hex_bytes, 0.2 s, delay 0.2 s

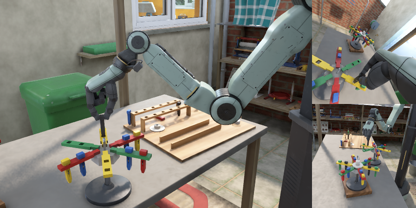R -182 347 854, -3 100 -2, -99 -4 -15, 1, tips 19 42 148, 21 70 150, 8 55 76, -13 51 67. Base. Camera 582, -1 34 94, 100 2 0

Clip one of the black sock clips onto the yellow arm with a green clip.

7F97F28EC800800800FF5800800800800800800800800800800800800800800800
